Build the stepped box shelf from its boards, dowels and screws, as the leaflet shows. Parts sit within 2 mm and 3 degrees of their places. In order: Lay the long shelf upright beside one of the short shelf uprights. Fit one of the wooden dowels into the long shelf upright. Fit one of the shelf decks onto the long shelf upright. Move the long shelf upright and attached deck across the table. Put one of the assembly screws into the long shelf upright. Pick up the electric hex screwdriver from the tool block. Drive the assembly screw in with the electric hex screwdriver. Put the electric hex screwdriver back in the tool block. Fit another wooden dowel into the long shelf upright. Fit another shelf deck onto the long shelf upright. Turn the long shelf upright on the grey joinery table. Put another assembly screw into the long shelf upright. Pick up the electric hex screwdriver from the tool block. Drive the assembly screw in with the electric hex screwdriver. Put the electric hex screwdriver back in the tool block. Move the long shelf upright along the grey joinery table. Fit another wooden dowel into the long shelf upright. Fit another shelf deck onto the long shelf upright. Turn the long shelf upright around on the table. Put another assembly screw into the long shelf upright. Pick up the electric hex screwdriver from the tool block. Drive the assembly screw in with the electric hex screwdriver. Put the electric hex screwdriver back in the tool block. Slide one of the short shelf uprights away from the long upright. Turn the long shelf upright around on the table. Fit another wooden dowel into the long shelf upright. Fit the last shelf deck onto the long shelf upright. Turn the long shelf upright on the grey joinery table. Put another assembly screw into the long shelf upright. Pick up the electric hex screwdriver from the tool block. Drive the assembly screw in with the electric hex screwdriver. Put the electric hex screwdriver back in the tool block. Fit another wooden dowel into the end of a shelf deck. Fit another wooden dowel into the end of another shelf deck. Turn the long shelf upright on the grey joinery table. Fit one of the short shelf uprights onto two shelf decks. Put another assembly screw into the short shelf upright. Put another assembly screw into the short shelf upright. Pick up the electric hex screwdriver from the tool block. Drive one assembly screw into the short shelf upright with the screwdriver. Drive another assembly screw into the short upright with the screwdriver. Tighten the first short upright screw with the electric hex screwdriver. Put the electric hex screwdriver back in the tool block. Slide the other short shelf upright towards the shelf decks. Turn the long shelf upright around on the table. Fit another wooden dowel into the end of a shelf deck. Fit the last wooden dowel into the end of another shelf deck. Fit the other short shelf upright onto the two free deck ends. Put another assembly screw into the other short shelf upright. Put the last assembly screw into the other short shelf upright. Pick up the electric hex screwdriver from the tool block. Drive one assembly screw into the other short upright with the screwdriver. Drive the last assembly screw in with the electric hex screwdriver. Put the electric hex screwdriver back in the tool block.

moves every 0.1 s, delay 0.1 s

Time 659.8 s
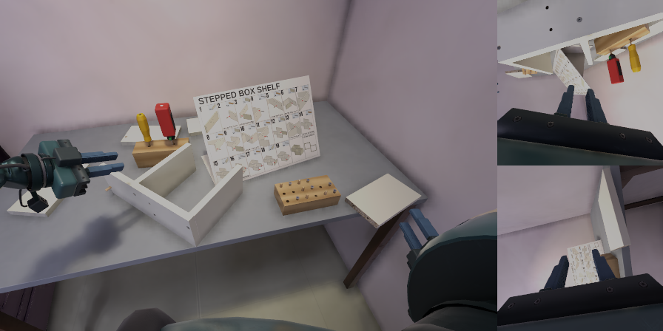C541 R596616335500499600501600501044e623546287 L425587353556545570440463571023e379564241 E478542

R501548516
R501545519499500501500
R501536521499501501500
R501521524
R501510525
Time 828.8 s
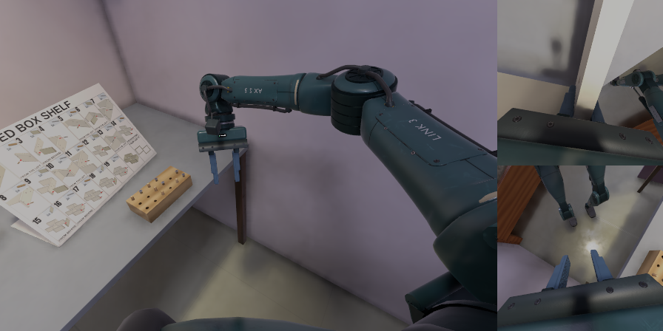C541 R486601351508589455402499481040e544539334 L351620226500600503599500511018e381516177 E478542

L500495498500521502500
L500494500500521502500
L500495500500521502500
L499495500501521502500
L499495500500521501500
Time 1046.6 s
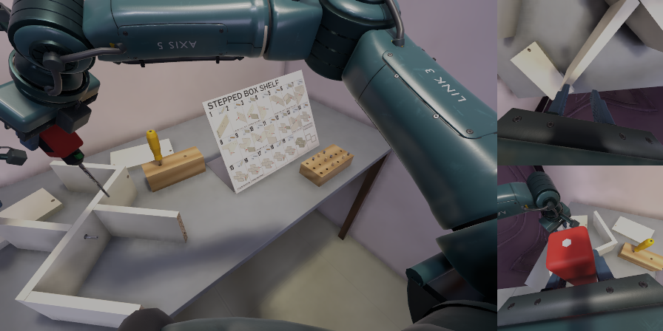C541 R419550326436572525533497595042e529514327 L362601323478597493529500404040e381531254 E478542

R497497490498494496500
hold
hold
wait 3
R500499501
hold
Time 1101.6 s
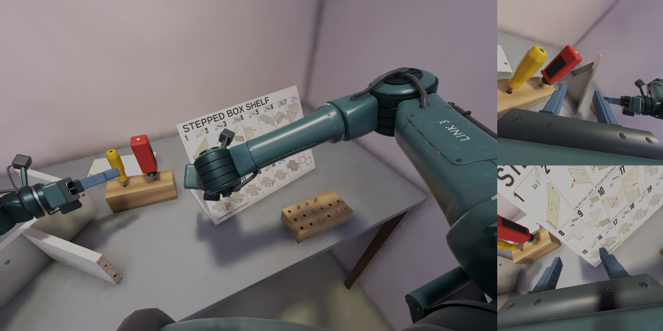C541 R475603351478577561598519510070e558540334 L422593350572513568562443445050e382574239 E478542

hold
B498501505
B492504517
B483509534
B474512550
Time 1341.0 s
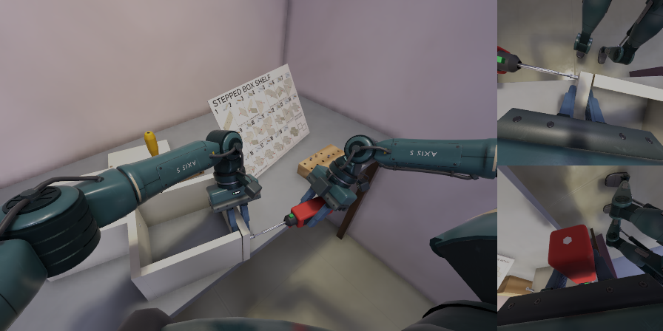C541 R535623341452585480542503409042e613547304 L495621328514593465409499459018e443557288 E478542

R490498495
hold
R490499495
hold
hold
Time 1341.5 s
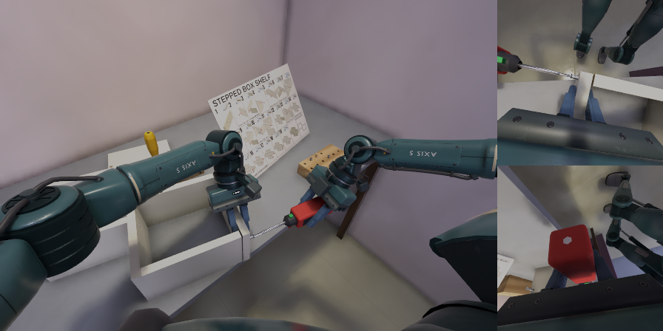C541 R535623340452585481542503409042e613547304 L495621328514593465409499459018e442557288 E478542

R490498495
hold
R490498494
hold
R490498495
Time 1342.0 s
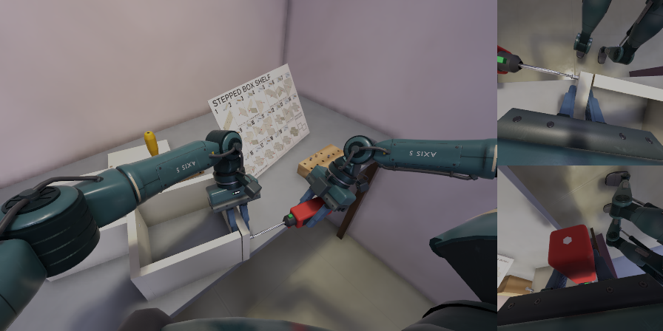C541 R534623340452586481542503409042e613547304 L495621328514593465409499459018e442557288 E478542

hold
R490498495
hold
R490499494
R489498494
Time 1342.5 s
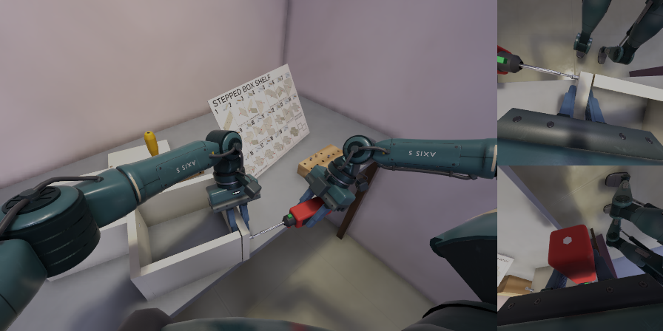C541 R534623340452586481542503409042e613547304 L495621328514593465409499459018e443557288 E478542

hold
hold
hold
R489498494
hold
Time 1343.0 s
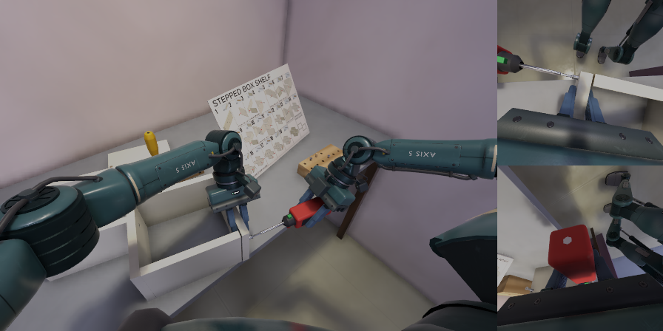C541 R534623340452586481542503409042e613547304 L495621328514593465409498459018e442557288 E478542

hold
hold
hold
hold
R491499495
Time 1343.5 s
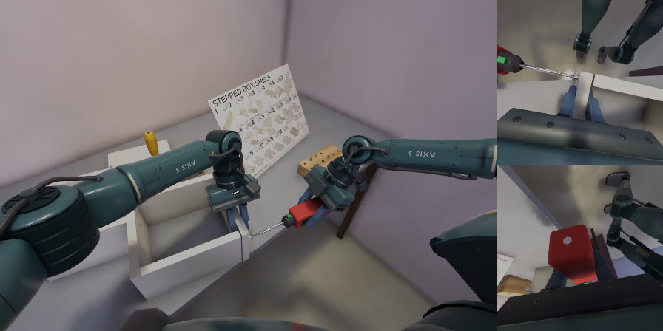C541 R534622340452586481542503409042e613547304 L495621328514593465409499459018e443557288 E478542

R492499496
R493499496
R494498496
R495498497
R496498497
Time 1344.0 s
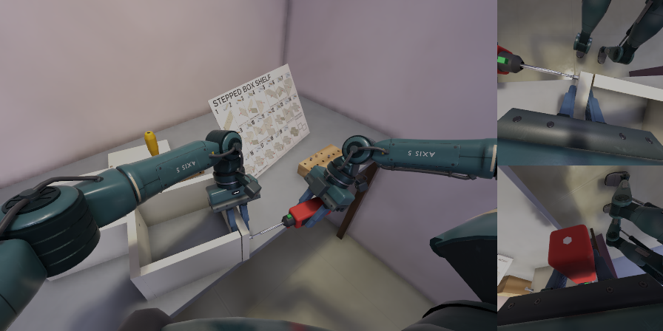C541 R534623340452586480542503409042e613547304 L495621328514593465409499459018e443557288 E478542

hold
hold
hold
hold
hold
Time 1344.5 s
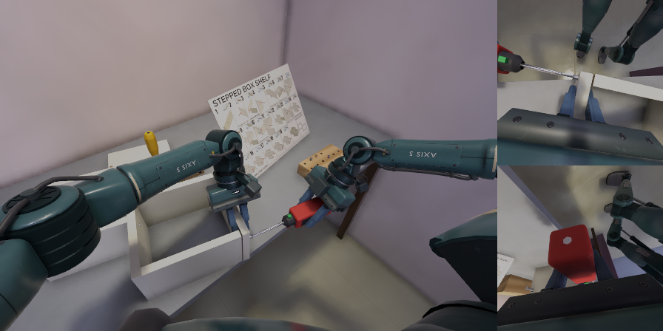C541 R534623340452586481541503409042e613547304 L495621328515593465409499458018e443557288 E478542

hold
hold
hold
hold
hold
R494498497
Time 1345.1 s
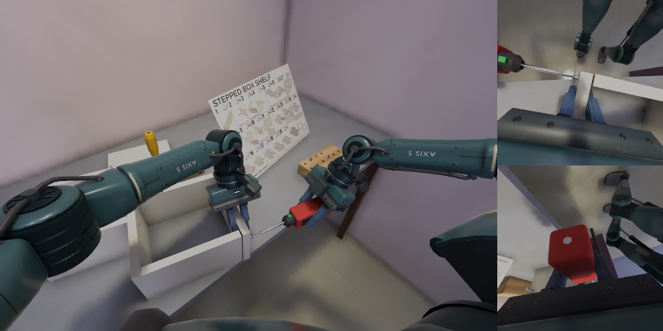C541 R534623340452586480541502409042e613547304 L495621328515593465409499458018e443557288 E478542

hold
hold
hold
R494498496 L508500501
hold
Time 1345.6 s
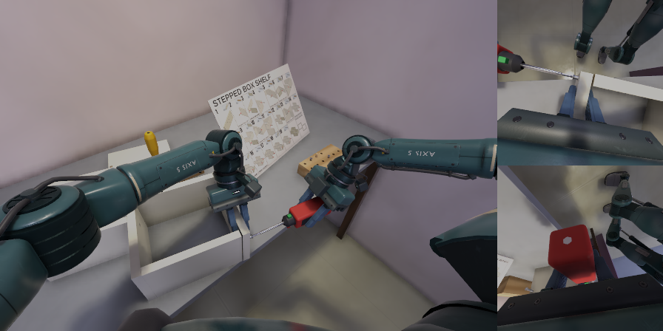C541 R534623340452586480541502409042e613547304 L495621328515593465409499458018e443557288 E478542

L508500501501498497500
hold
R494498495
hold
hold
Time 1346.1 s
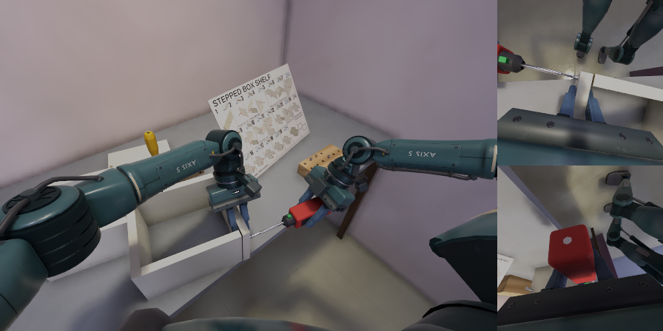C541 R534623340452586481541503409042e613547304 L495621328515593465409499458018e443557288 E478542

hold
hold
hold
hold
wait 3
L509500501
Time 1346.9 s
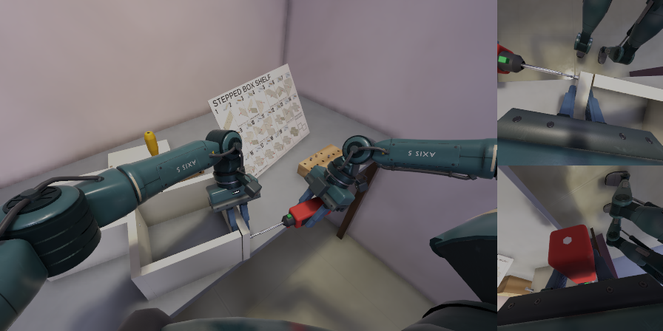C541 R534623340452586481541503409042e613547304 L495621328515593465409499458018e443557288 E478542

hold
R493498495
hold
L509500502501497497500
hold
hold
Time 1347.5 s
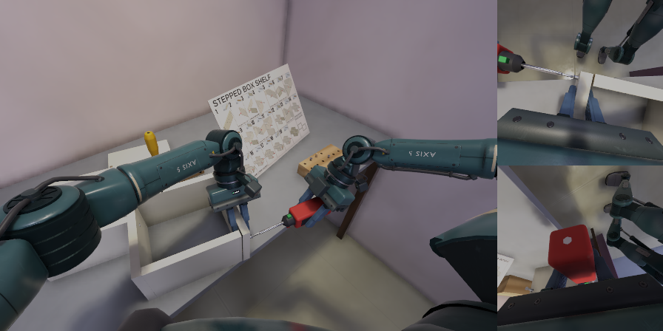C541 R534622340452586481541503409042e613547304 L495621328515593465409499458018e443557288 E478542

hold
hold
hold
hold
hold
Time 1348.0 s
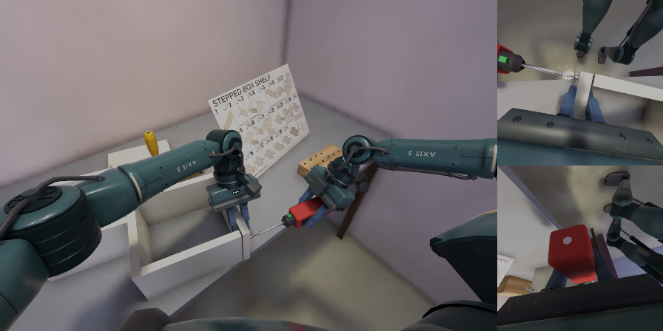C541 R534622340452586481541503409042e613547304 L495621328515593465409499458018e443557288 E478542

hold
hold
hold
hold
hold
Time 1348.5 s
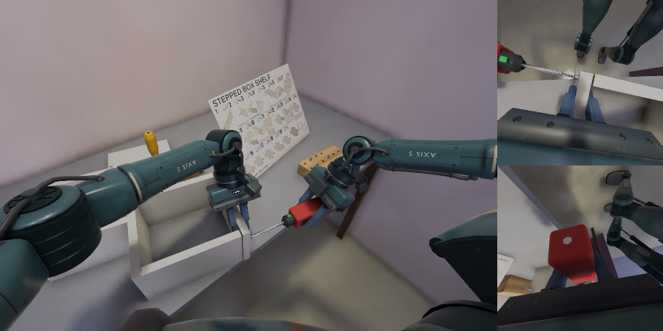C541 R534623340452586481541503409042e613547304 L495621328515593465409499458018e443557288 E478542

hold
hold
hold
hold
hold
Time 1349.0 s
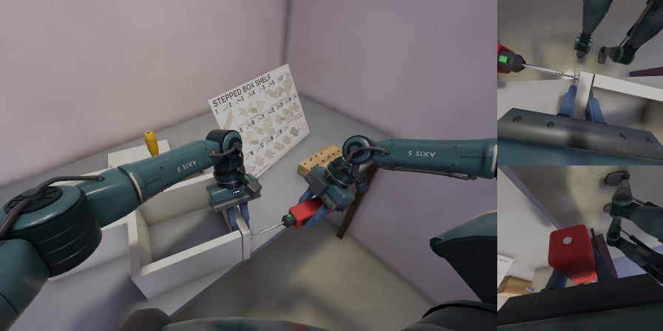C541 R534622340452586481541503409042e613547304 L495621328515593465409499458018e443557288 E478542

R492499495 L510500502
hold
hold
hold
hold
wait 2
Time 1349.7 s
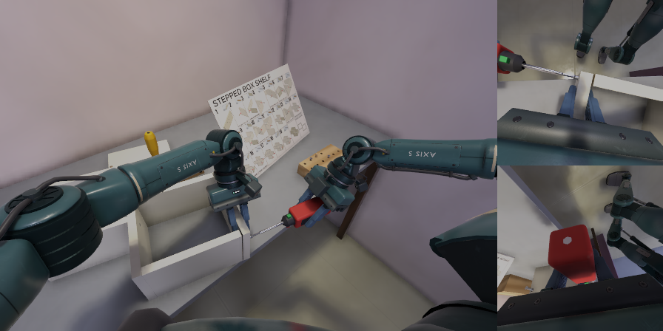C541 R534622340452586481542504409042e613547304 L495621329515593465409499458018e443557288 E478542

R493498494
hold
hold
hold
hold
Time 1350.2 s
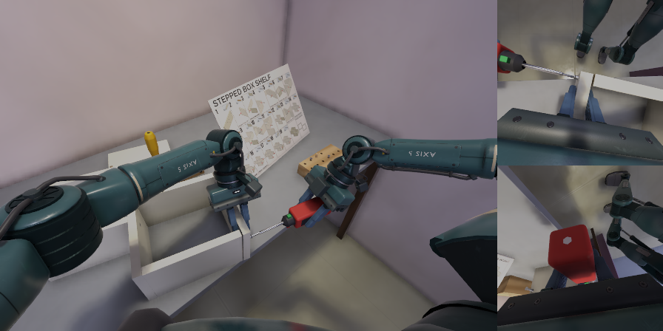C541 R534622340452586481541503409042e613547304 L495621329515593465409499458018e444557288 E478542

hold
hold
hold
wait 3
R492499495
hold
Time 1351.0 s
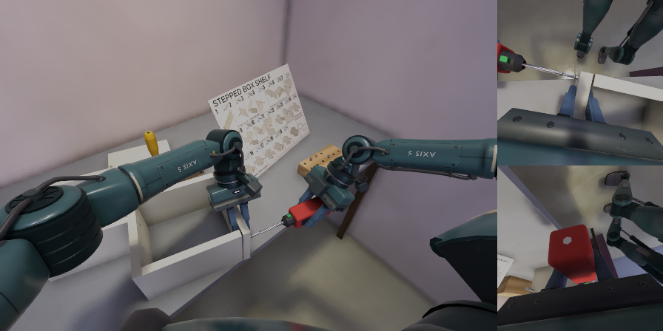C541 R534622340452586481541502409042e613547304 L495621329515593465409499458018e444557288 E478542

hold
hold
L509500501
hold
L508500500501498497500
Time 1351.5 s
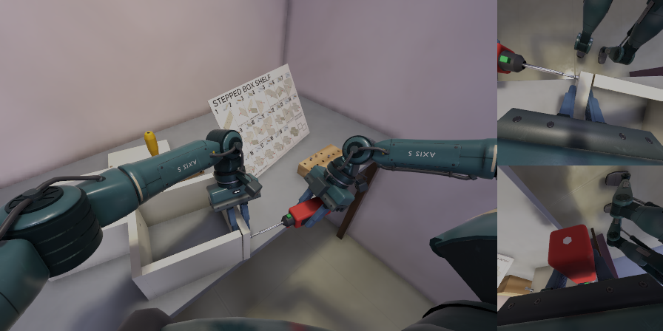C541 R534623340452586481541503409042e613547304 L495621329515593465409499458018e443557288 E478542

R493498495
hold
L507500500
hold
hold
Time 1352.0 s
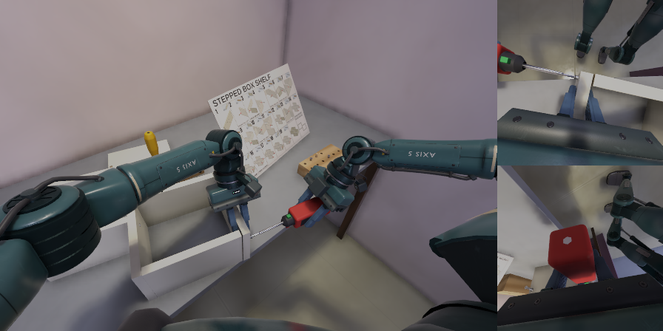C541 R533623340451585481542504409042e613547304 L495621328515593465409499458018e443557288 E478542

hold
hold
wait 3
L508500501
hold
hold
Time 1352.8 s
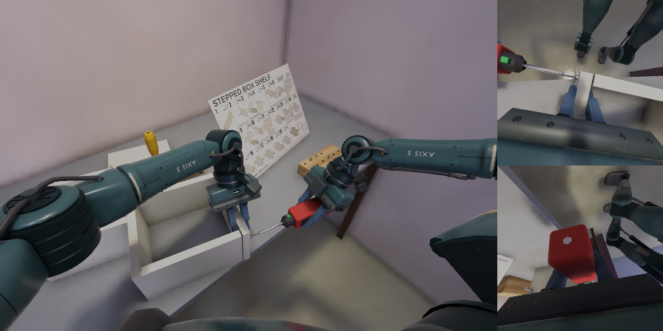C541 R533622340452586481541502409042e613547304 L495621328515593465409499458018e443557288 E478542

R493498495
hold
hold
hold
R494498495
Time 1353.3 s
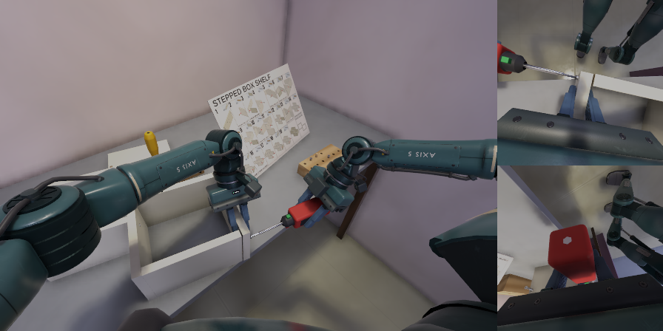C541 R533623340452586481542504409042e613547304 L495621328515593465409499458018e443557288 E478542

hold
hold
hold
hold
hold
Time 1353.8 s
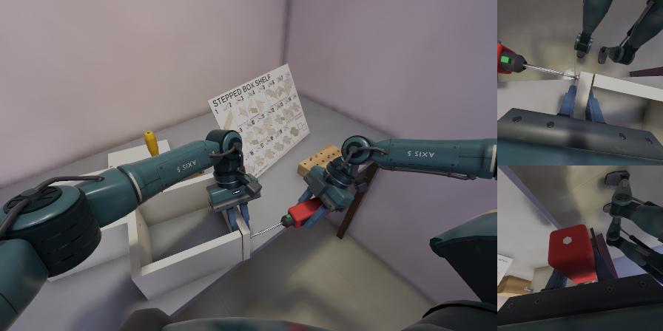C541 R533622340452586481541503409042e613547304 L495621328515593465409499458018e443557288 E478542

hold
hold
hold
hold
hold
